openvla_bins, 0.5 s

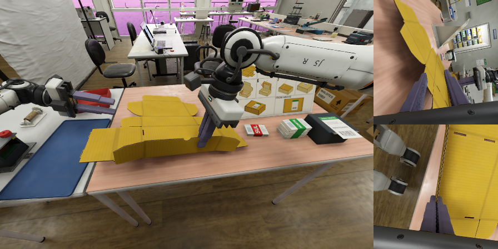R 43 53 408, -21 74 63, -27 -67 69, 2. L -279 -65 497, 95 14 29, 31 -64 -70, 40. Base. Head 0 44. Camera 1241, 0 -72 -70

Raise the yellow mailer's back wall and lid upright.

128 128 128 128 128 128 0 126 161 141 83 128 93 79 128 128 128 128 128
